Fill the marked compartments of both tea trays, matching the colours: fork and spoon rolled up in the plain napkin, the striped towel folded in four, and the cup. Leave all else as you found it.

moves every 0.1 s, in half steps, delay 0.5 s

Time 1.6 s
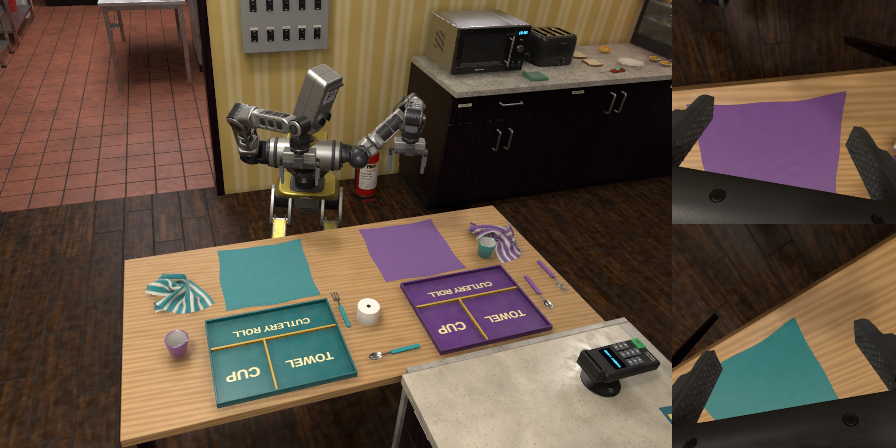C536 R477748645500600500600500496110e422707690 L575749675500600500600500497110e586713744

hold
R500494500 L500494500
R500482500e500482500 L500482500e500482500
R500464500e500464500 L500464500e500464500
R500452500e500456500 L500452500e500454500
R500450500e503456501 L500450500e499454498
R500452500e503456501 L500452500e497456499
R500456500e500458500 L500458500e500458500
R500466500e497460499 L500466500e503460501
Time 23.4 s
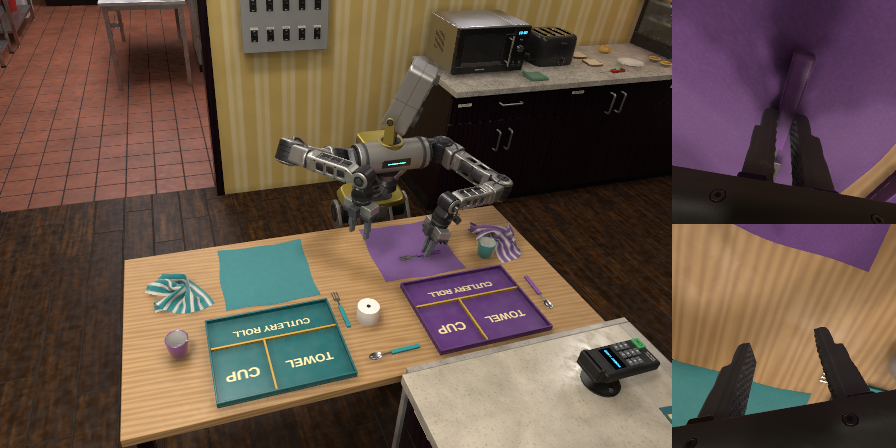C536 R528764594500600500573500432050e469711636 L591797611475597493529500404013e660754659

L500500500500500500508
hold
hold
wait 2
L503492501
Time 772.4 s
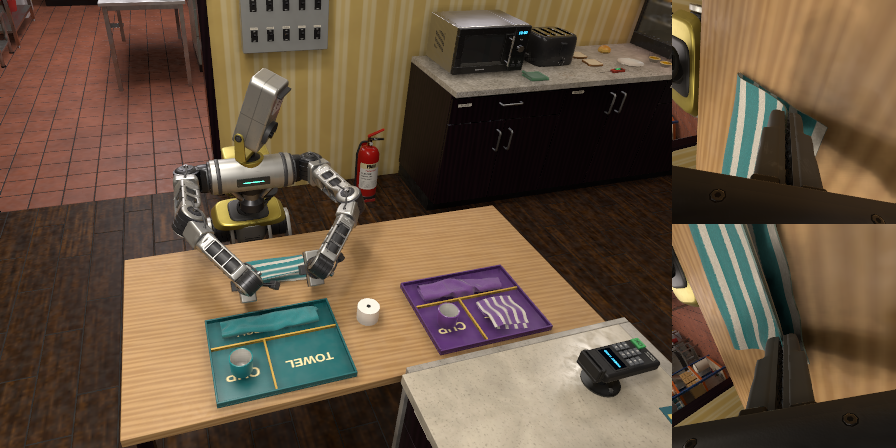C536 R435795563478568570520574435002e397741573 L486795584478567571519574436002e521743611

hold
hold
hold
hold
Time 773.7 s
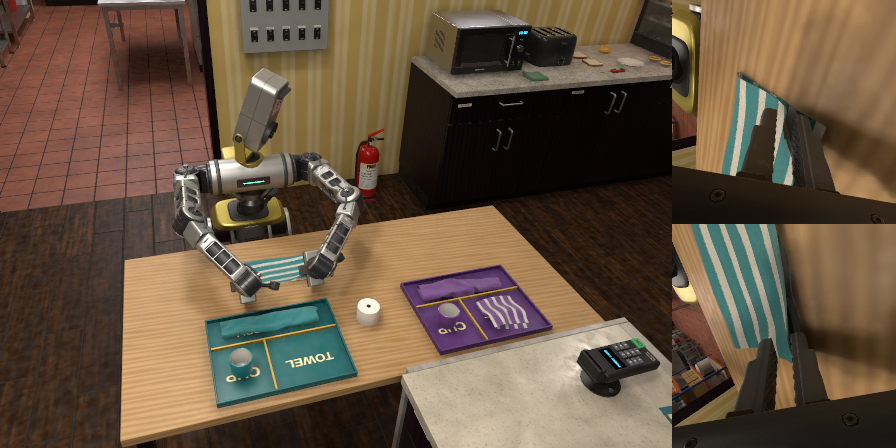C536 R435794563478567571520574436014e397741573 L486794583478567571519574436014e521743611

R497486490492500498500 L504480482494496497500
R492482493488500495500 L499480487493492495500
R485478494485500494500 L492482493489486492500e521482513
R478476494484500495500 L486482496483480491500
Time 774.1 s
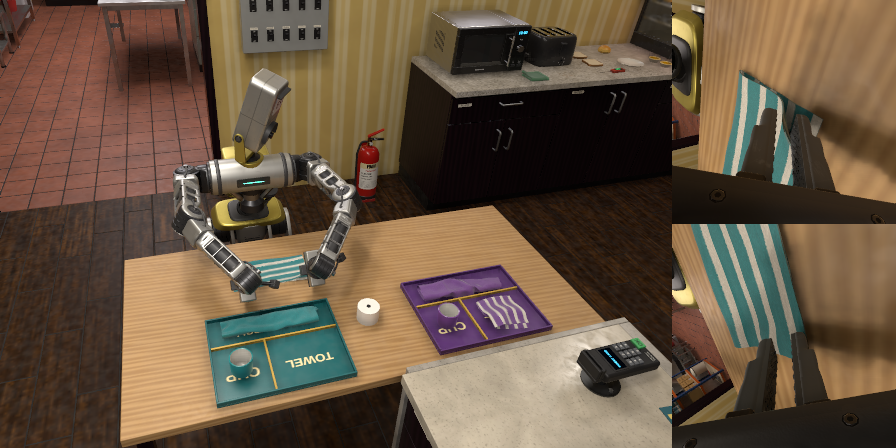C536 R436792561479570568520571433014e397739573 L487791580478567571519574436014e516739610

R474472494481500495500 L486484499481478490500
R472472495478500494500 L484482500481476490500
R472472495478500494500 L484482500481476490500
R471472493480500493500 L484482500480476488500e534474532
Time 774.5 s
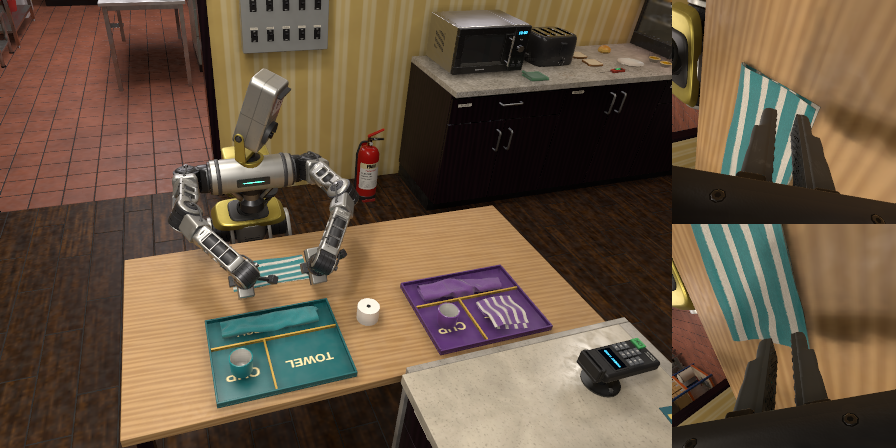C536 R433788559482577561522564426014e392734573 L486787577476573564528568432014e516734610

R471472493481500495500 L486482499480476488500
R472472495481500495500 L486484499481476490505
R471474498481500495500 L483488503485474490500
R470478501484500495506e456472520 L481492504487472489509
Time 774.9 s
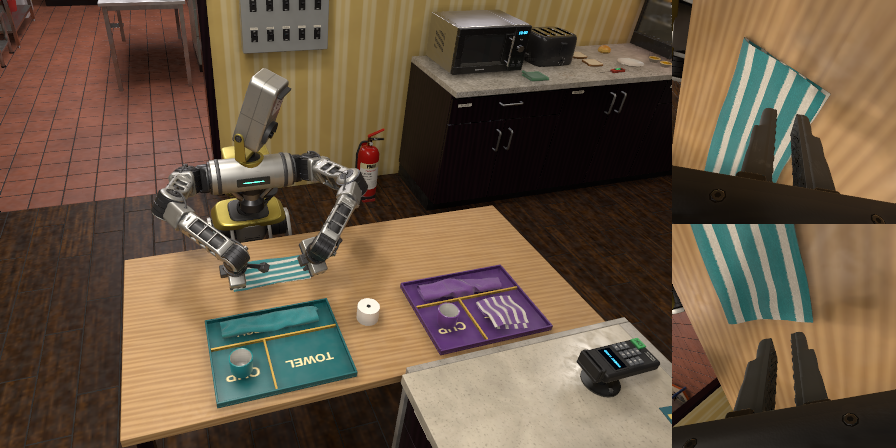C536 R428783558485585550525552418014e380724574 L483784577473582550543557430014e523726616

R471484502486500496500e459476521 L479498503491472489500
R471486505489500497508 L477502504494470490508
R468486504489500497500 L475506505494470490500
R470486503489500497504 L475504505493470488509
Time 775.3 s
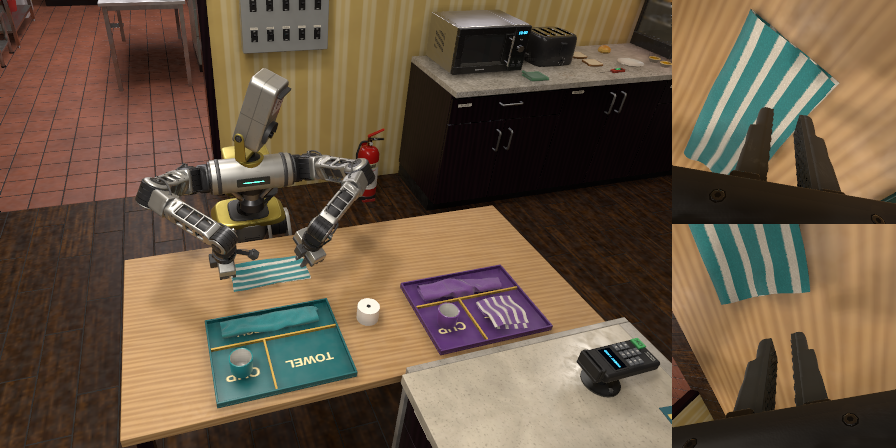C536 R421776557490593535527537411014e369717578 L479780577473591531563541434028e528720622

R471486505489500497500 L475504505493470488500
R469486506489500497504 L477504504494468490509
R469486506489500497500 L478504506494468490500
R471486505489500497504 L478504506496470489508
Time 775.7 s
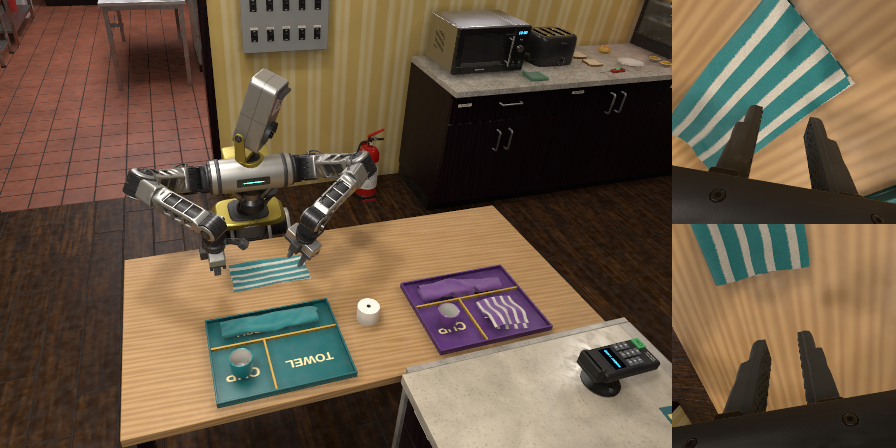C536 R414773558492596526528527408028e360713582 L474781578475595520579532448045e528716625

R471486505489500497500 L477504504496470489500
R471486505489500497500 L475504505494470490500e479480500
R472486507492500498500 L476504507494470490500e483488498
R472486507492500498504 L478506506496470489510
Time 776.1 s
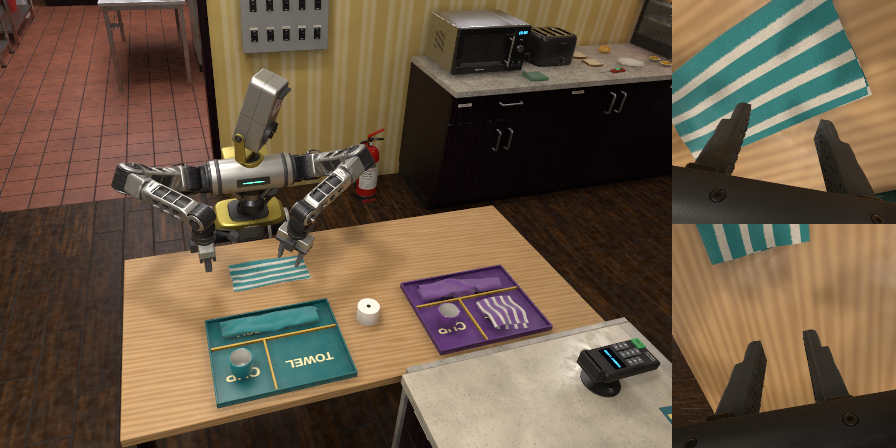C536 R409771559494598519529520406032e351712586 L470782579479597511591523465054e526710627

R472488507492500498500 L478510506497470490500
R472488507492500498500 L476516507499468489500
R474488507492500498500e470500524 L479520507500468491500
R474490507492500498500 L479522507500468491500
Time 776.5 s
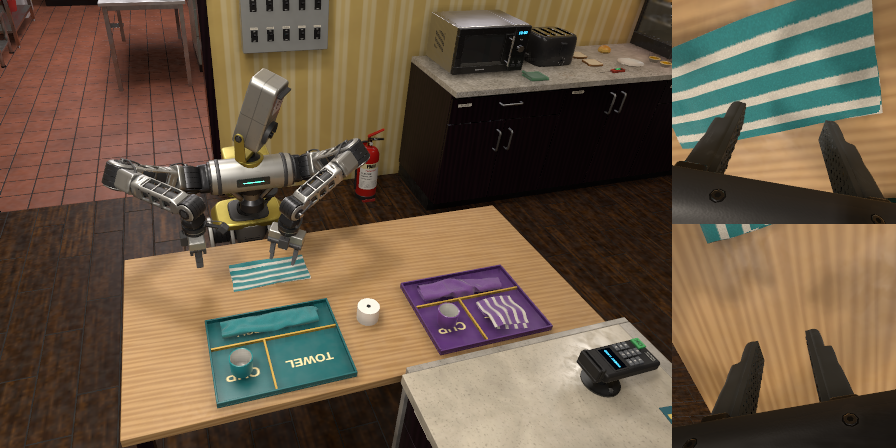C536 R402768560497599511529512405036e342712591 L465782580486599504598515485062e521706627

R476490507493500499500 L479520507502470492500
R478492506495500498500 L481520506502472492500
R484492504 L484516504502480495500
R489494504497500499500 L489510504500488496500
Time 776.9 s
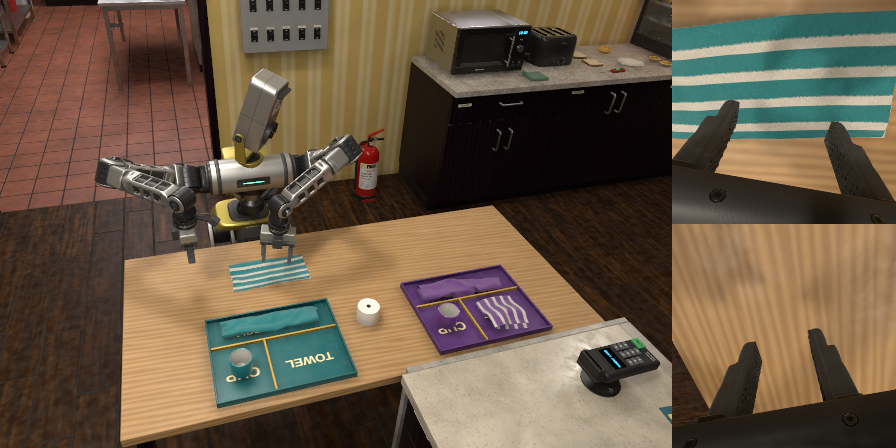C536 R396765562499600504529504404040e335713596 L459786582494600500599506512072e513702625

L496504500499494498500
R498500501
hold
hold
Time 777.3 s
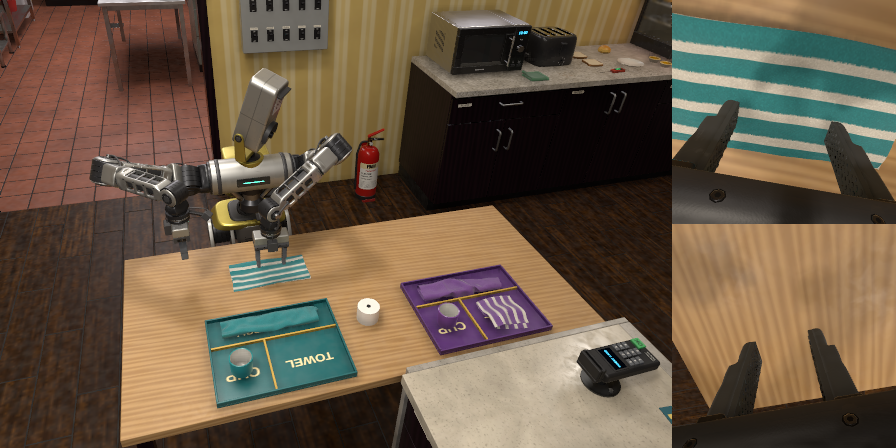C536 R392763563500600501529500404040e330714600 L455790583499600500596501529072e506701623

L501504502
L501510502
L501520502
L500526500
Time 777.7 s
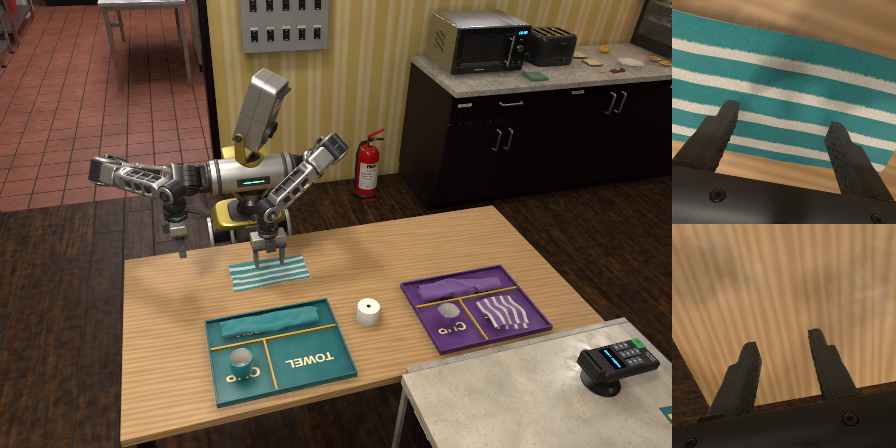C536 R391763563500600500529500404040e329715600 L455790583500600500595500531072e504701622

L502526499
L500522500
L500516500e505514493
L500508500e510514494
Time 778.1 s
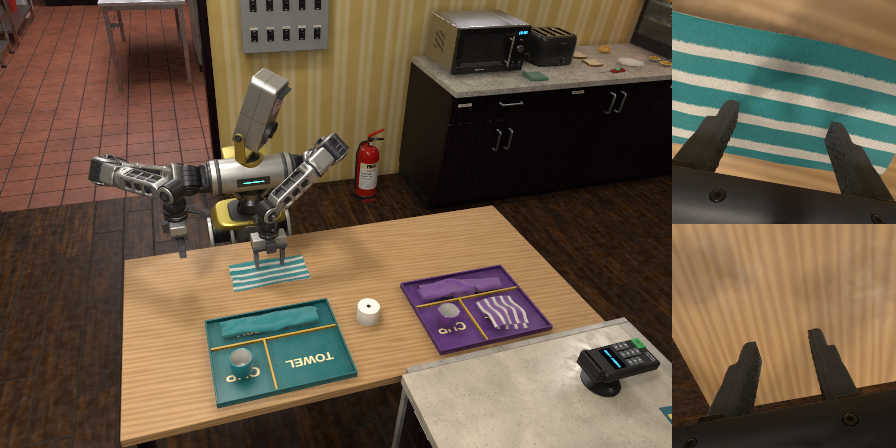C536 R391763563500600500529500404040e329715600 L455793583500600500595500531072e504701622

hold
L500500500
hold
hold
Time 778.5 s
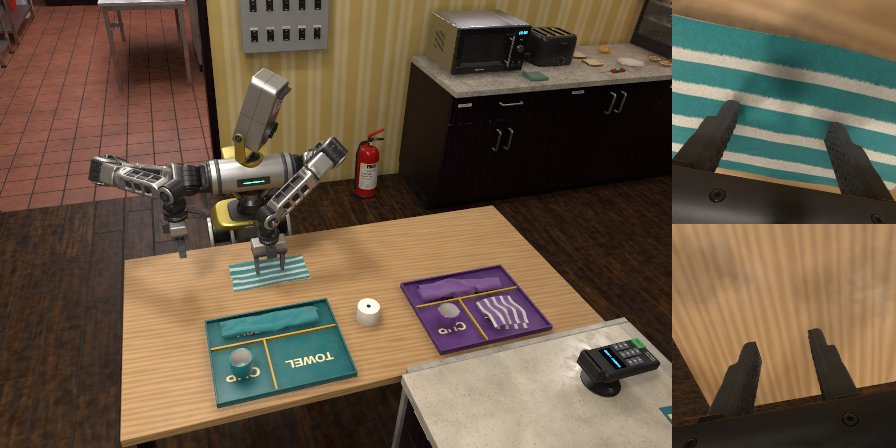C536 R391763563500600500529500404040e329715600 L455797583500600500595500531072e504704620

L500502500
L500506500
L500508500
L500508500
L500510500
L500508500
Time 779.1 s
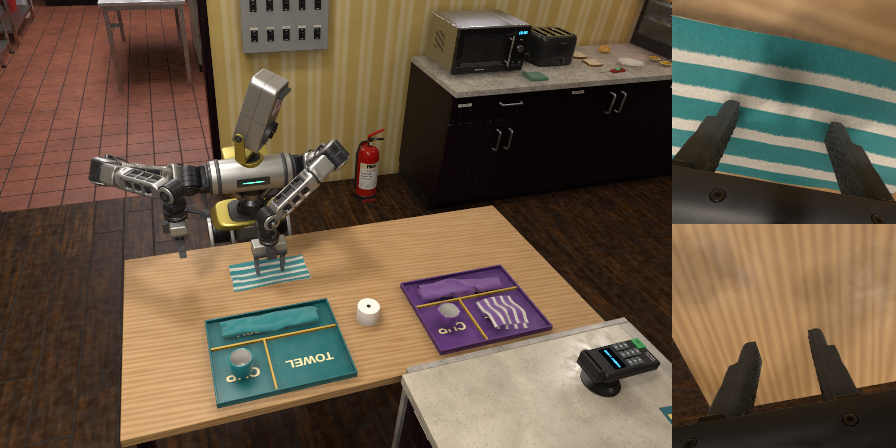C536 R391763563500600500529500404040e329715600 L455798583500600500595500531072e505705619

L500508500500500500495
hold
L500506500501500502495
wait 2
L500508500500500500500
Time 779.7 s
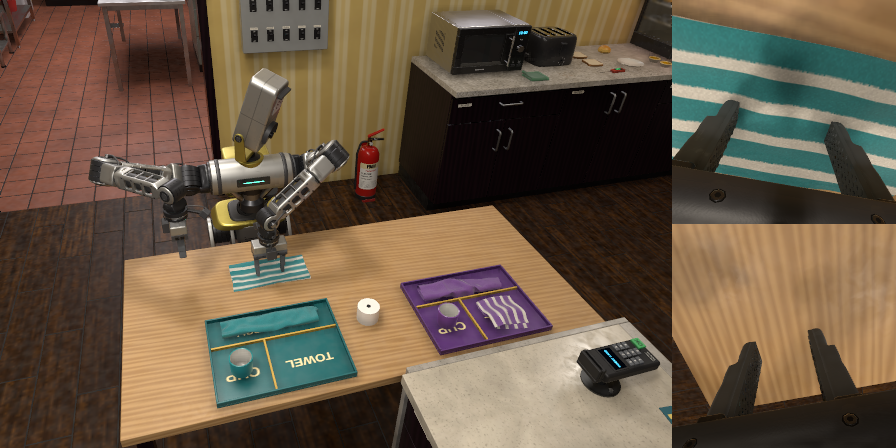C536 R391763563500600500529500404040e329715600 L455798583500600500595500531072e505705619

L500508500500500500495
hold
L501506502500500500495
hold
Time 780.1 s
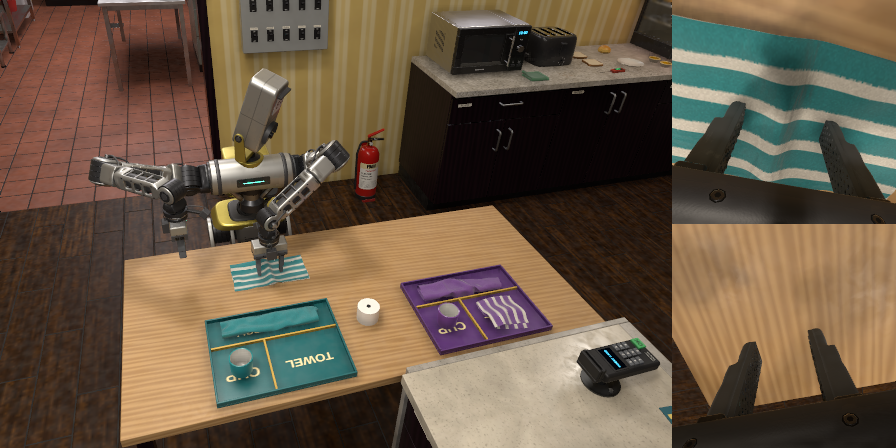C536 R391763563500600500529500404040e329715600 L455798583499600500595501531062e505706619

hold
hold
L500508500501500502495
hold
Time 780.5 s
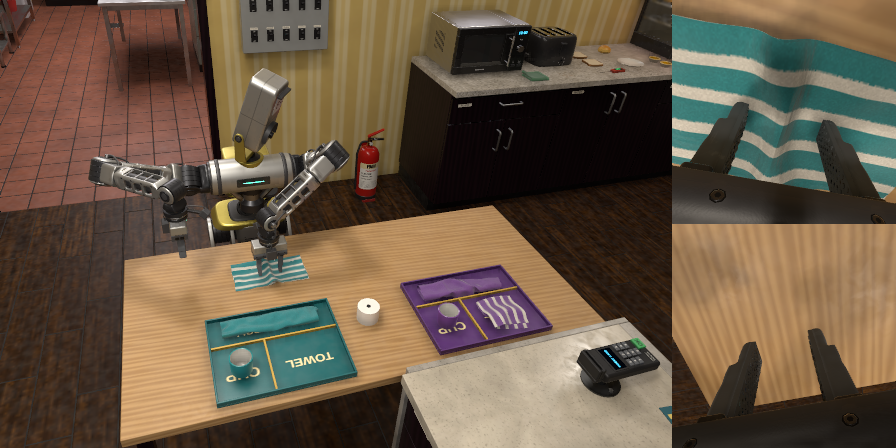C536 R391763563500600500529500404040e329715600 L455798583500600500595500531053e505705619

L500506500502500499496
hold
hold
hold
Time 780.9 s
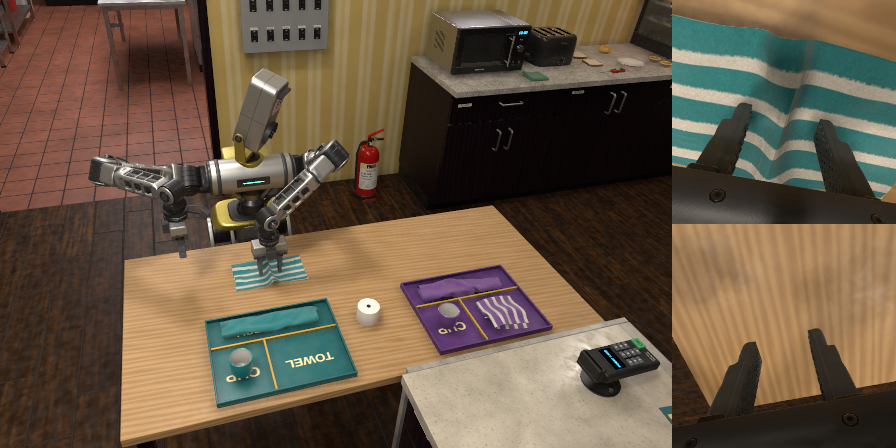C536 R391763563500600500529500404040e329715600 L455798583499600500595501531048e505705619

L500508500500500500495
hold
L501508502500500500495
L501506502
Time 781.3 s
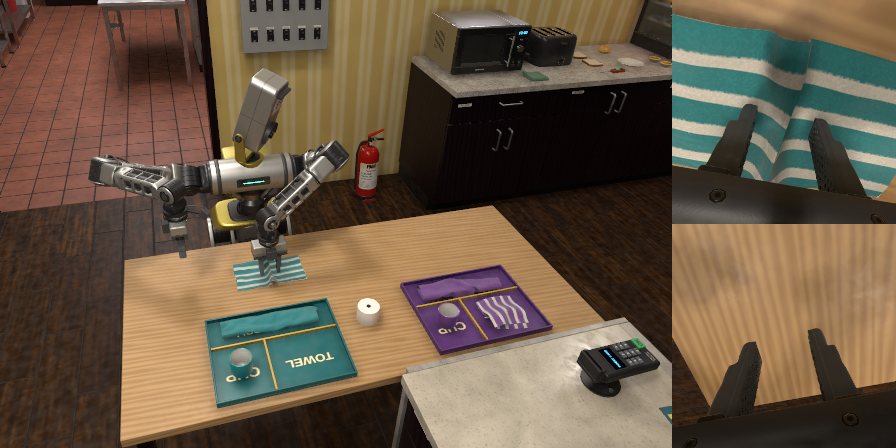C536 R391763563500600500529500404040e329715600 L455798583500600500595500531044e505706619

hold
hold
L501508502500500500495
hold
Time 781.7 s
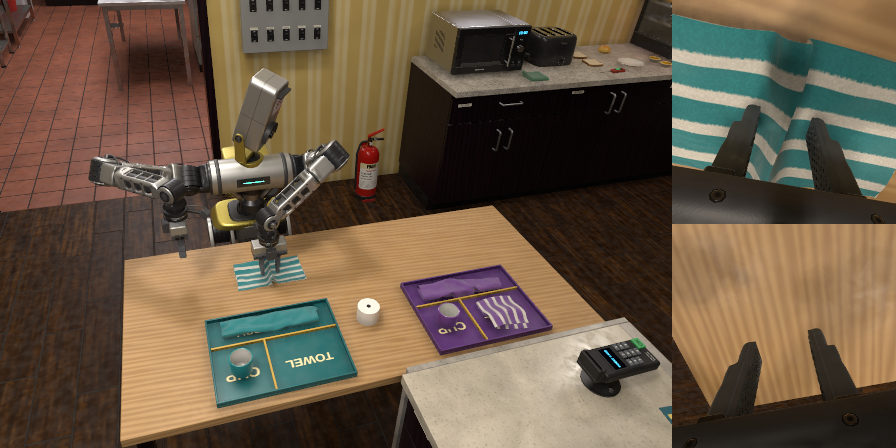C536 R391763563500600500529500404040e329715600 L455798583500600500595500531035e505706619

L501508502503500501496
hold
L498506501500500500500
hold
L501508502500500500495
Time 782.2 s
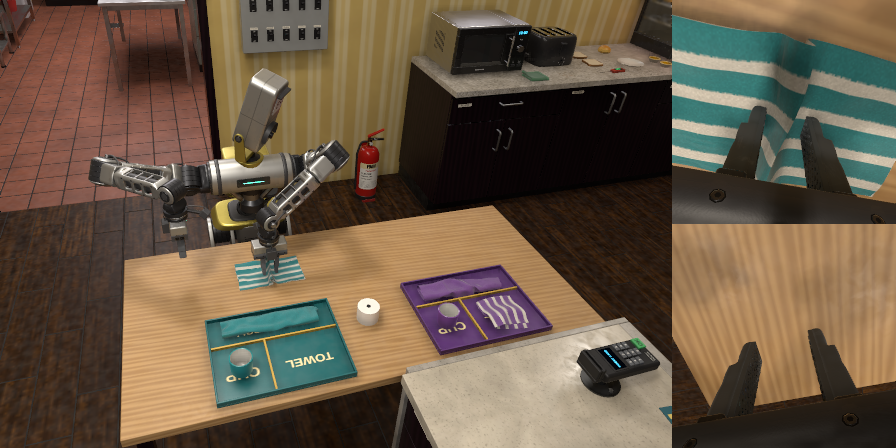C536 R391763563500600500529500404040e329715600 L455798583500600499595500531030e505705619

hold
L501506502502500499495
hold
L498508501
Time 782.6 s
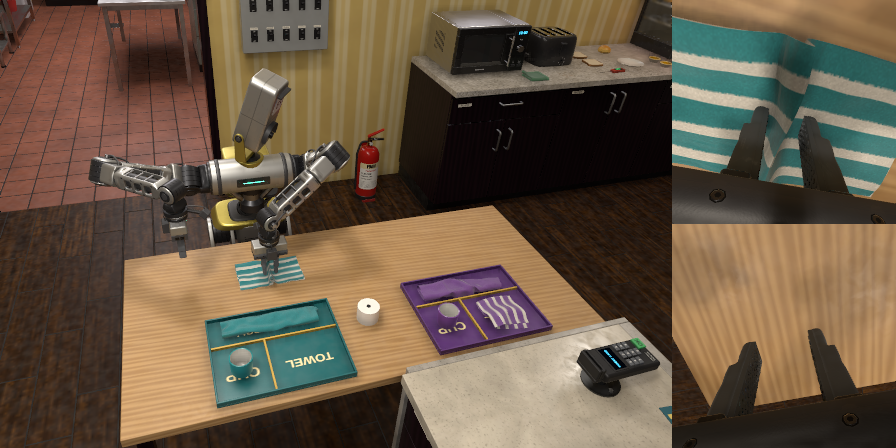C536 R391763563500600500529500404040e329715600 L455798583500600500595500532026e505706619

hold
L500508500501500502495
hold
L501508502500500500496
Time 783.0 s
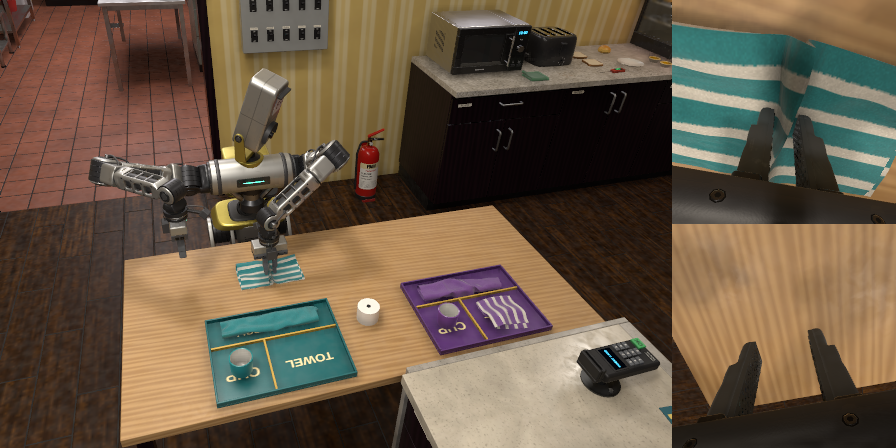C536 R391763563500600500529500404040e329715600 L455798583500600500595500532017e505706619

hold
hold
hold
L501506502502500499497
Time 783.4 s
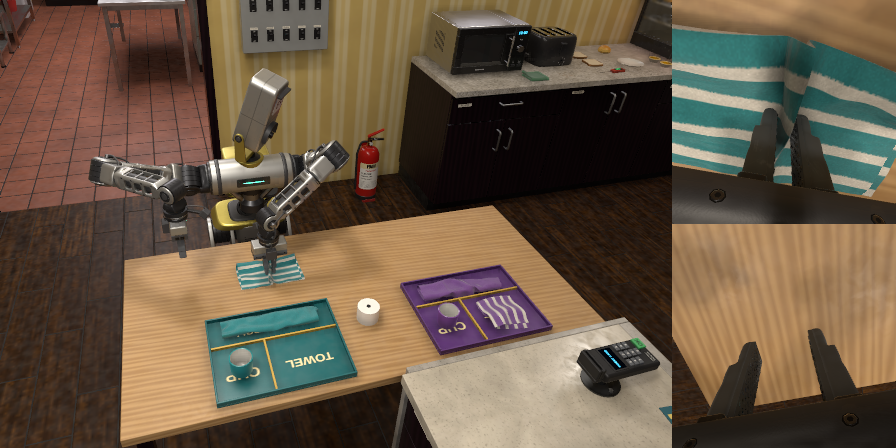C536 R391763563500600500529500404040e329715600 L455798583499600500595501532013e505706619

hold
L501508502500500500497
hold
hold
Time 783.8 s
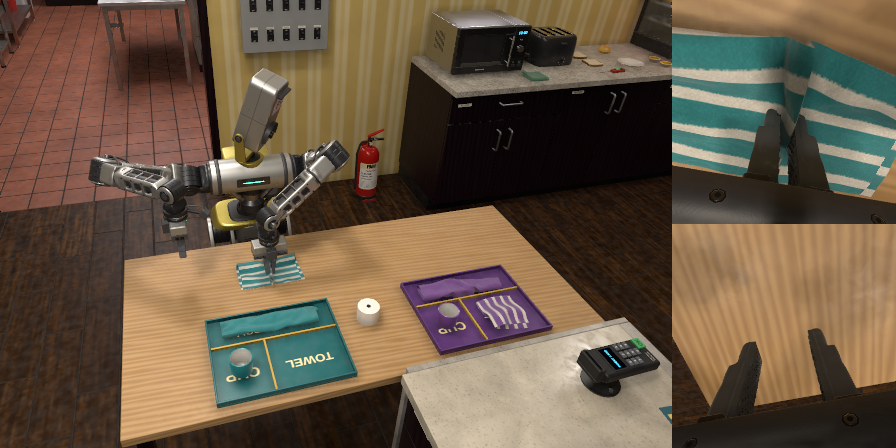C536 R391763563500600500529500404040e329715600 L455798583500600500595501532003e505706619

L501508502502500499504
hold
hold
hold
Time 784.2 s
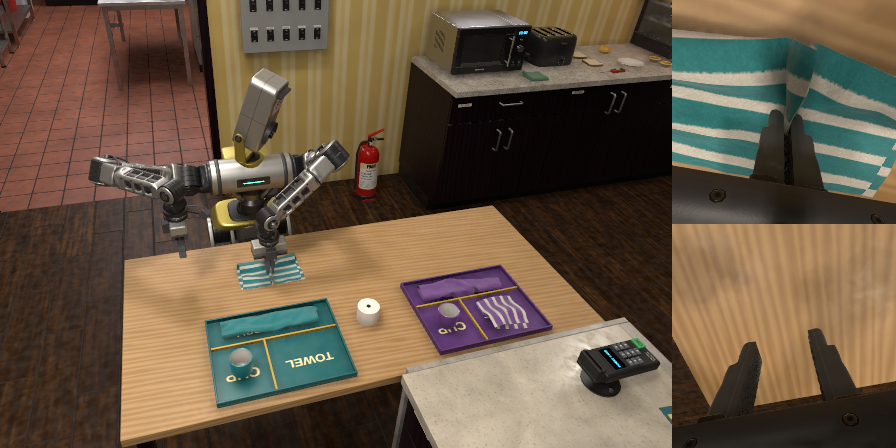C536 R391763563500600500529500404040e329715600 L455798583500600500595500532003e505706619

hold
L501504502
L501496502
L501484502
L500472500500502500500
L500466500
L500466500
L502464499
L501462497500502500500
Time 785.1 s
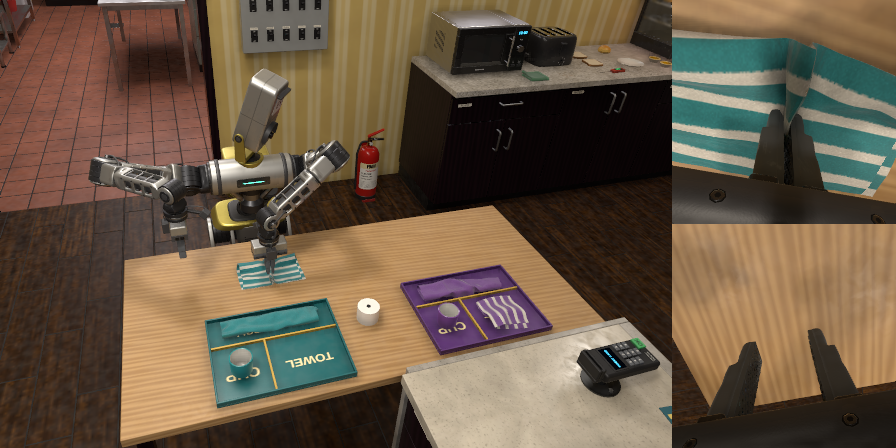C536 R391763563500600500529500404040e329715600 L455796583500600500595500532003e506705619

L501462497500506500500e502486512
L504460495502512499500e504488511
L505456493502518499500e509492511
L505454493500522500500e510494510
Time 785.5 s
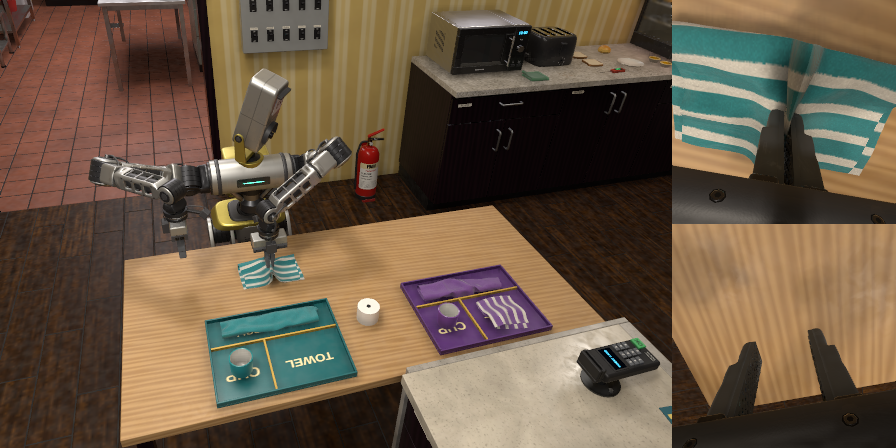C536 R391763563500600500529500404040e329715600 L455789583500600500595500531003e507703622

L505452493500524500500e510494510
L507452492500526500500e509496509
L508456489500526500500e507498505
L509462488499526498500
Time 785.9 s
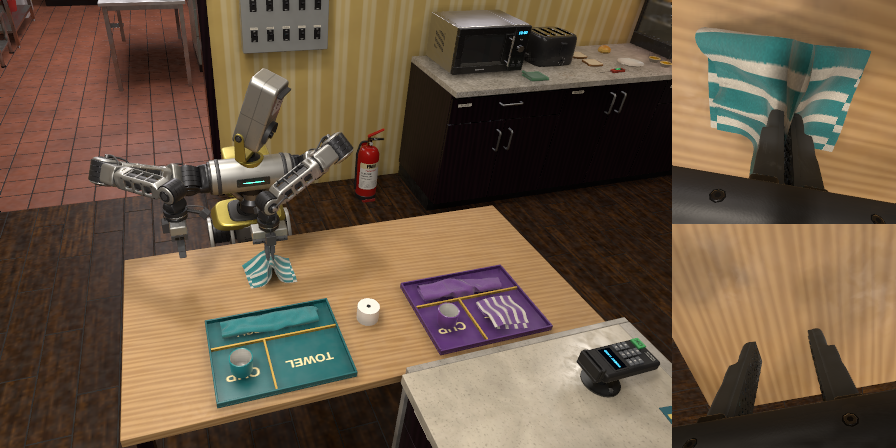C536 R391763563500600500529500404040e329715600 L456780582500600501597500523003e508700625

L510472485498528497500
L512482480497530495500
L514490476496532493500
L514496476493532492500
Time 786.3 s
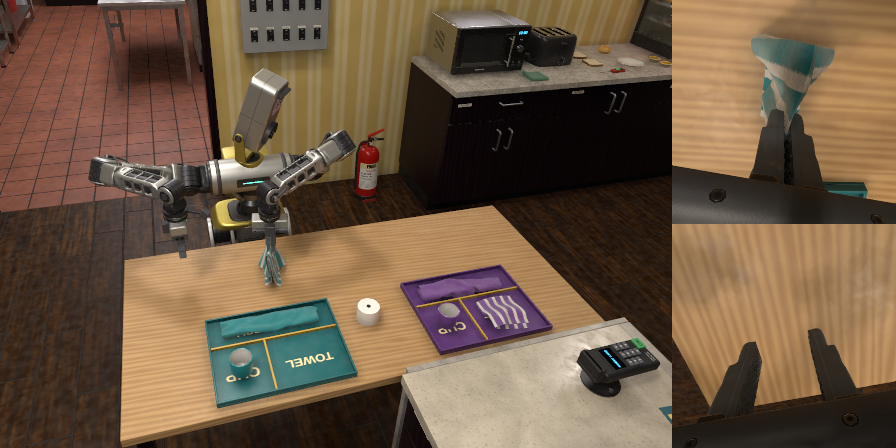C536 R391763563500600500529500404040e329715600 L458770580500600500600500504003e511699626

L514496476493532492500
L513496474493532492500e496500497
L513496474493532492500
L515494473493532492500
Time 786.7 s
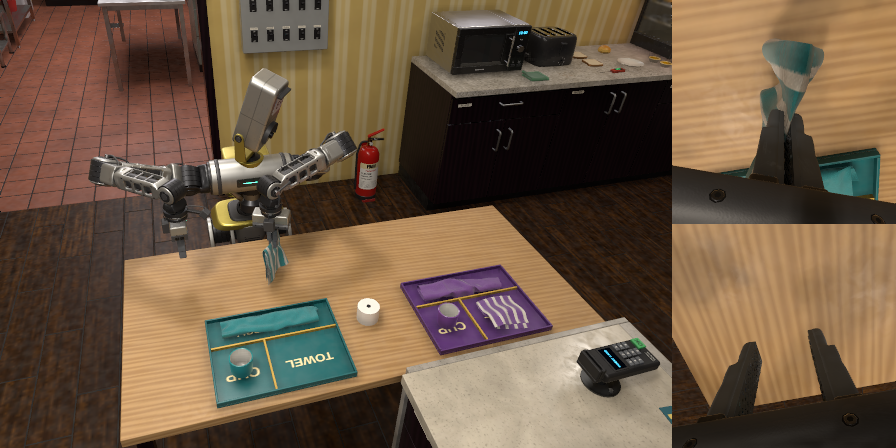C536 R391763563500600500529500404040e329715600 L460765576503600498598496482003e511700626

L516494475493532492500
L514496476493532492500
L513496474493532492500
L513494474493532492500
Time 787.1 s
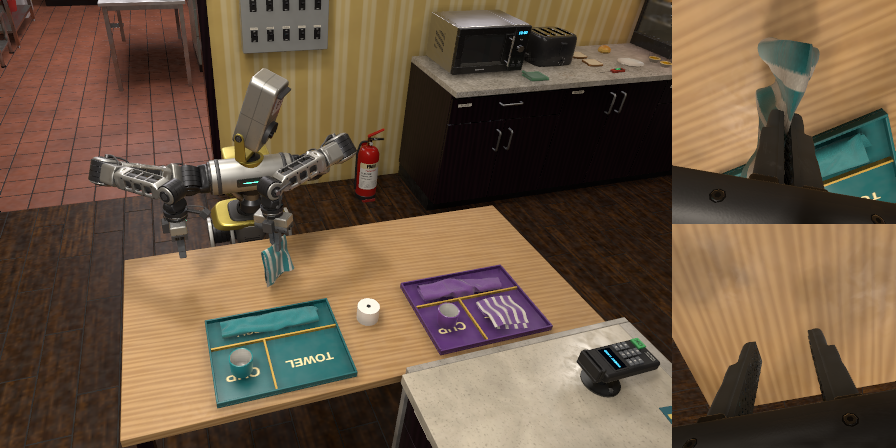C536 R391763563500600500529500404040e329715600 L464764570508599491589488456003e511701625

L513494474493532492500e503502501
L513494474493532492500e503502501
L513494474493532492500e504504500
L514496476493532492500e508506498
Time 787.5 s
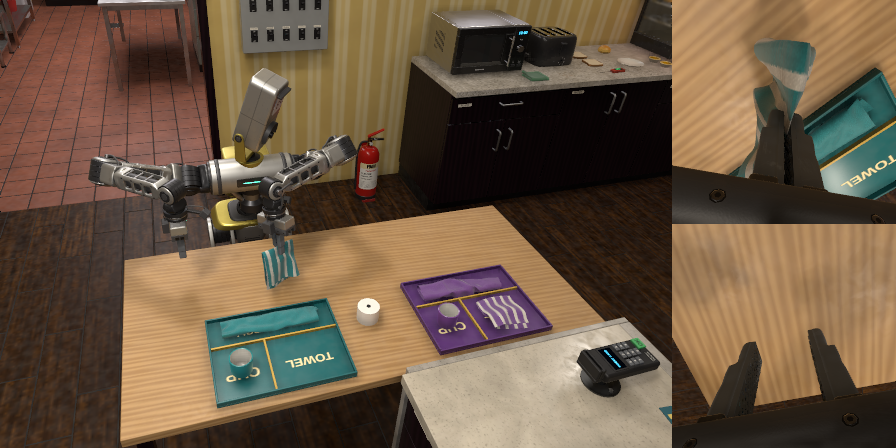C536 R391763563500600500529500404040e329715600 L466763565511598485577482439003e512703624

L513496474493532492500e508506498
L511494475493532492500
L511494475494530494500
L511494478496528493500
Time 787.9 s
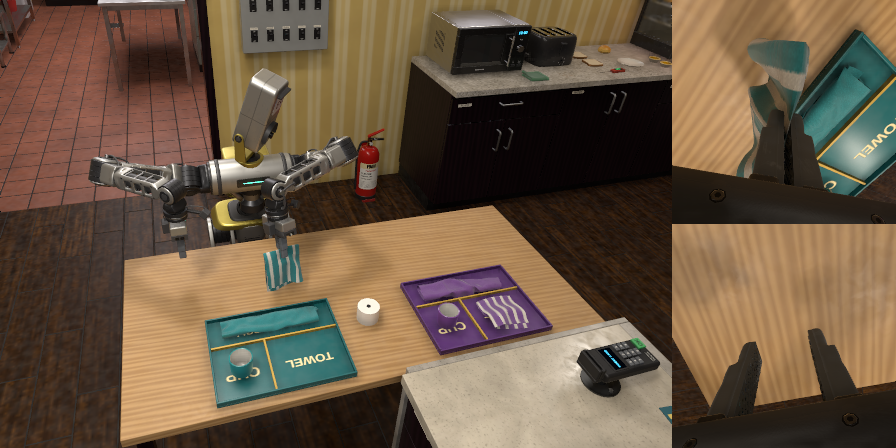C536 R391763563500600500529500404040e329715600 L469762560512597477559475423003e513704624

L509496483497520495500
L506498490496512497500
L502500495497506499500
hold
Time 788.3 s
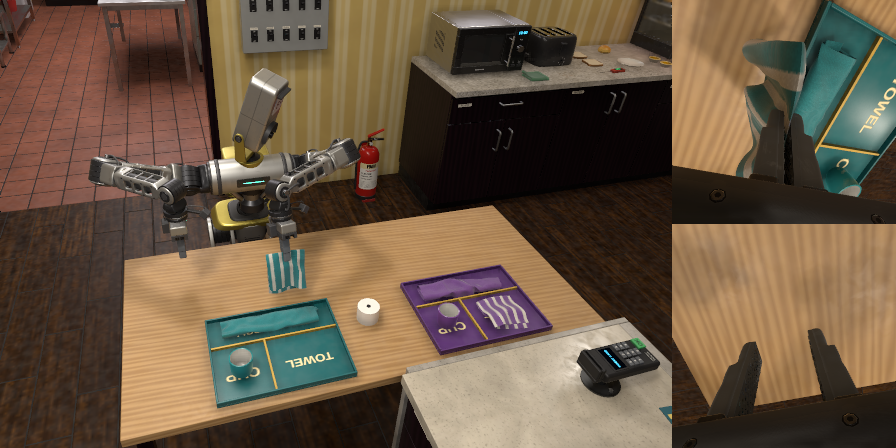C536 R391763563500600500529500404040e329715600 L472761554511595470538468413003e515705623

L500500500
hold
hold
hold
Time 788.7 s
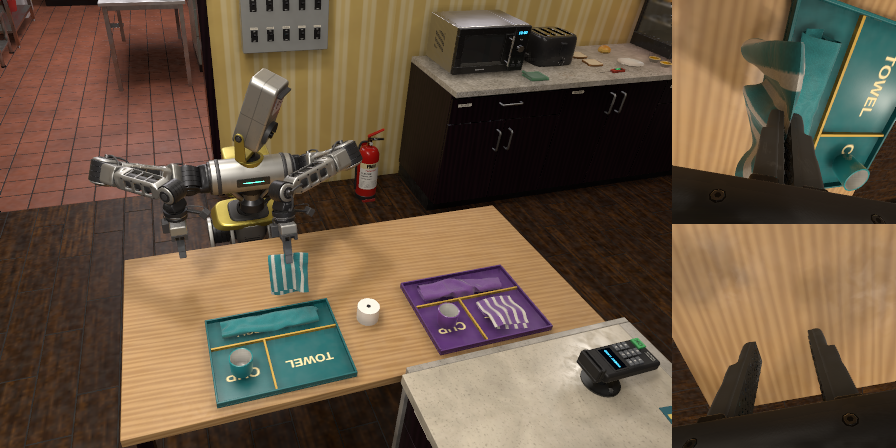C536 R391763563500600500529500404040e329715600 L473760552510594467527466410003e516706623

hold
L503500489496502497500
L506500478492502498500
L512500461485500494500
L518500446478500494500e491500496
L519500436474500494500
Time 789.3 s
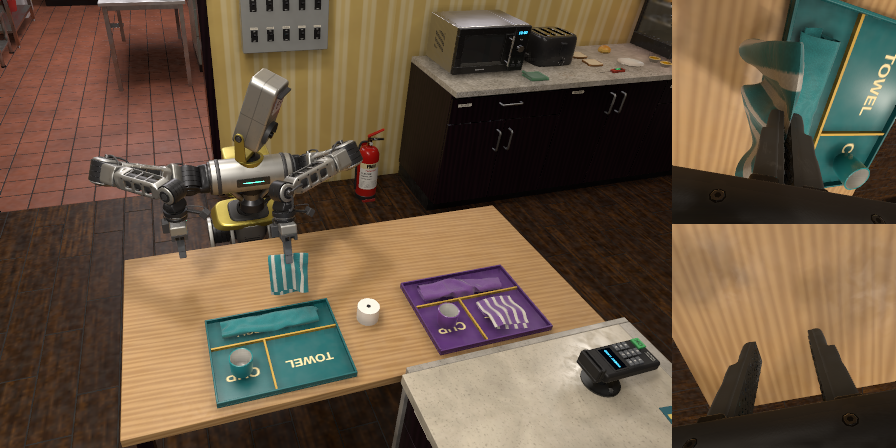C536 R391763563500600500529500404040e329715600 L473760552510594467527465410003e516706623

L522496433473500492500
L522498433472500491500
L521498431470500492500
L521498431470500492500e488510486
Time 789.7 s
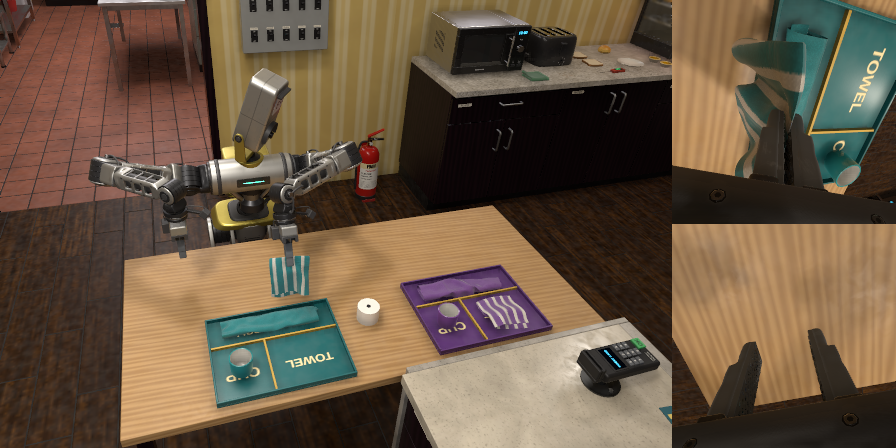C536 R391763563500600500529500404040e329715600 L476760545513591460525458413003e515707622

L522498433473500492500e485510485
L519500436473500492500
L520504438475500493500
L517508440478502494500
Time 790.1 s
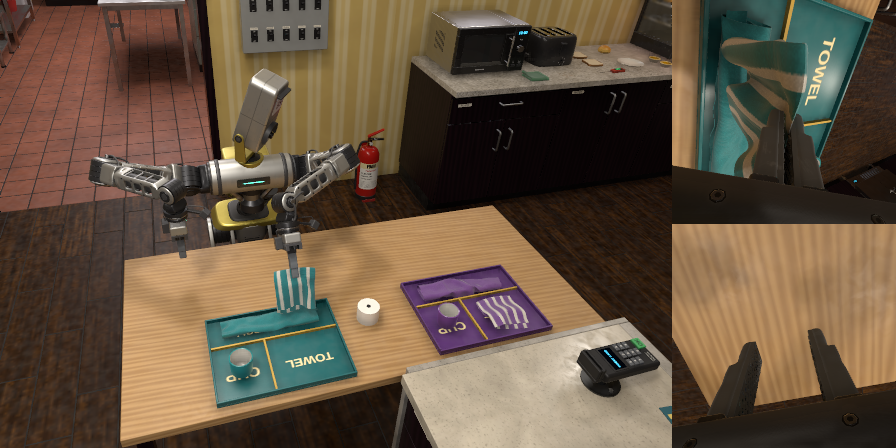C536 R391763563500600500529500404040e329715600 L481760529518578440522437425003e513710619

L516510443478500494500
L515512446481500495500
L516512447481500495500
L518514446481500495500
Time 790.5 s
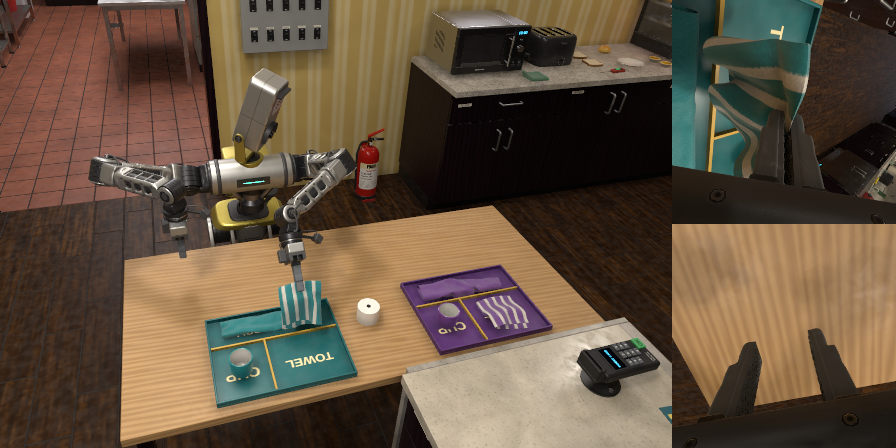C536 R391763563500600500529500404040e329715600 L485760516522565428518424437003e510713616

L515514446481500495500
L515514446481500495500
L515512446481500495500
L515514448482500496500
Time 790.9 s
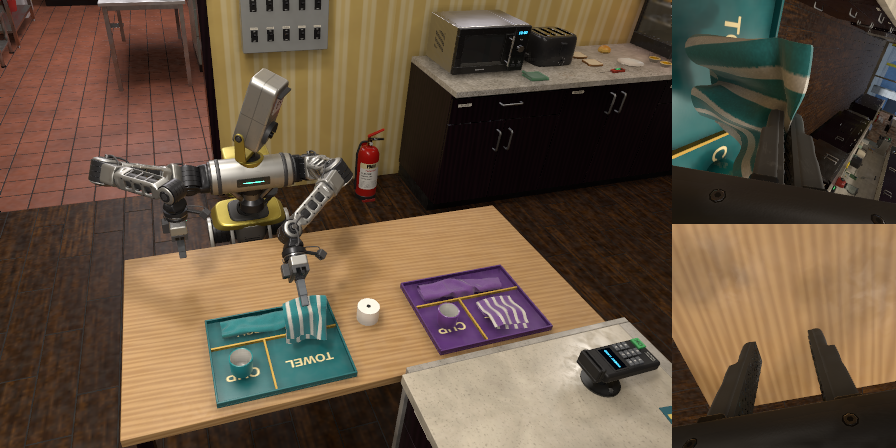C536 R391763563500600500529500404040e329715600 L489762504525553419515415449003e507720611

L511514455485500497500
L508518470e475552489
L506524485e485542490
L502528499505500502500
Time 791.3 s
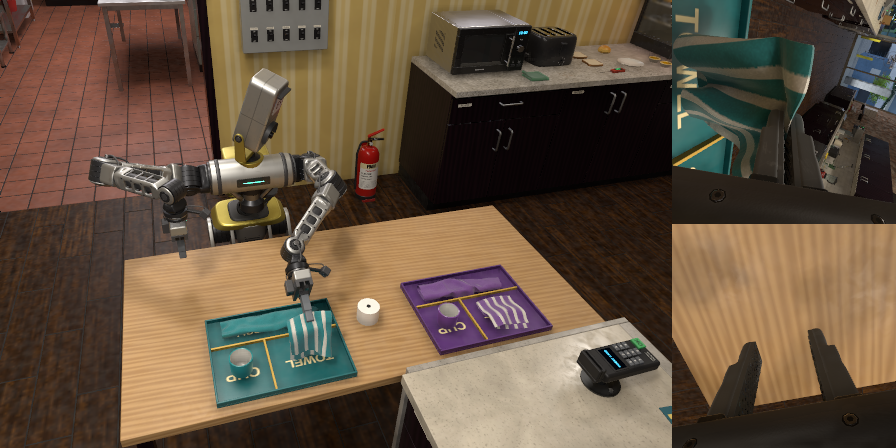C536 R391763563500600500529500404040e329715600 L493766491527539412511408462003e501731606

L496530509511500503500
L496528518514500504500
L494528522516500505500
L493526525518500504500
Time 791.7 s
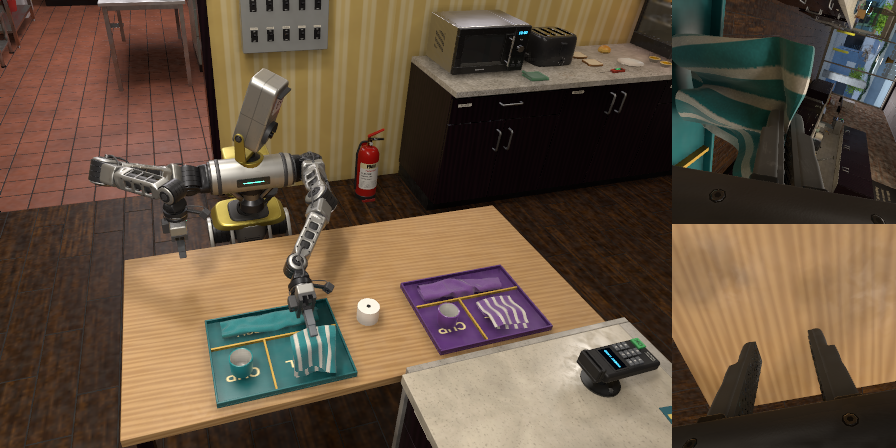C536 R391763563500600500529500404040e329715600 L495769484527533410509406468003e496742603

L490526524519500505500
L493526525517500506500
L493528525517500506500
L493528525519500505500
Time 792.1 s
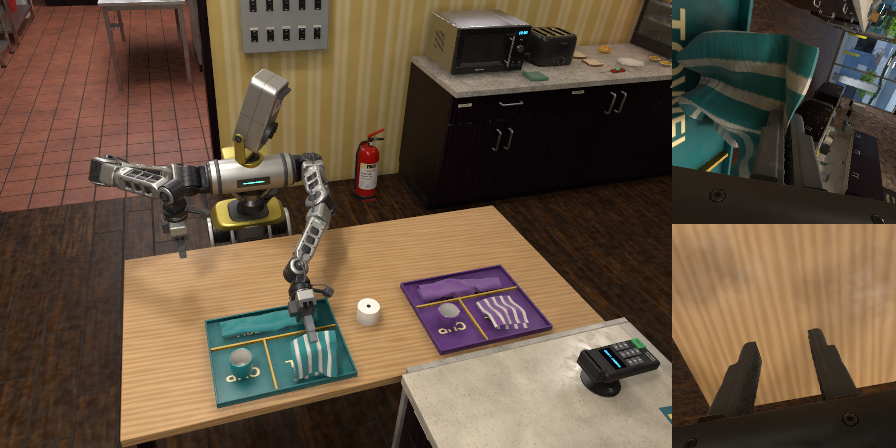C536 R391763563500600500529500404040e329715600 L494776486526541413511409461003e498742604

L493528525519500505500
L493526525519500505500
L492526523519500505500
L494526522516500505500
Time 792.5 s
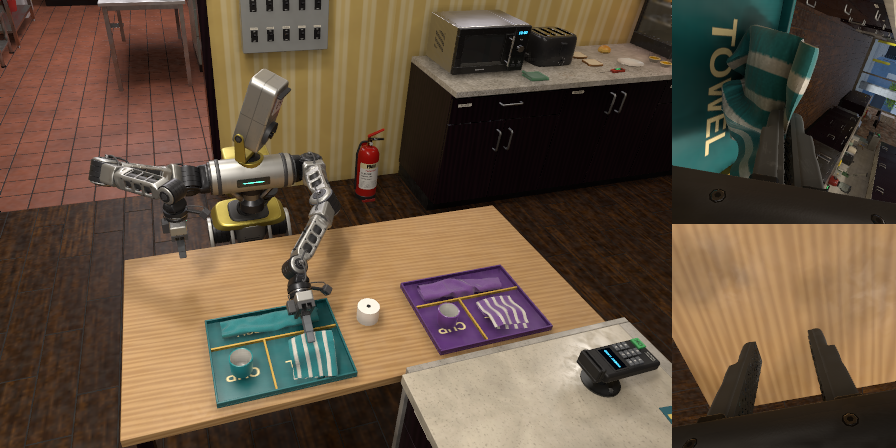C536 R391763563500600500529500404040e329715600 L493781492525553419515415449003e501741604

L493524520516500505500
L495522516515500506500
L496518514512500505500
L498514508508500502500
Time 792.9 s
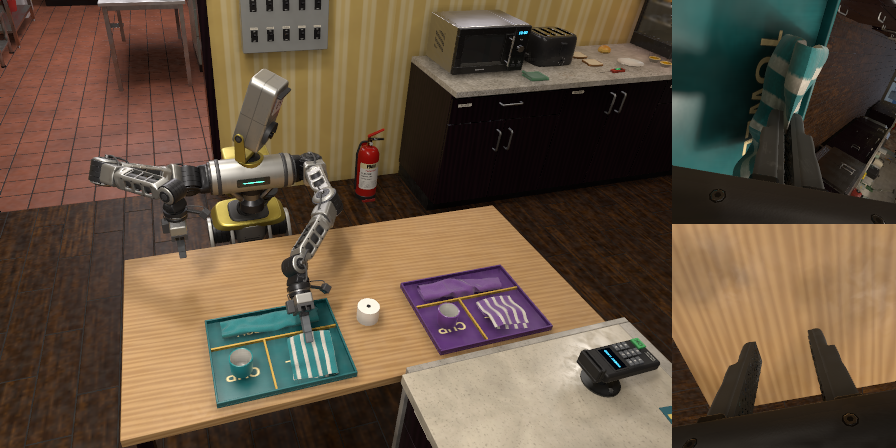C536 R391763563500600500529500404040e329715600 L491787497522565427518424438003e502741604

L498510505505500502500
hold
hold
hold
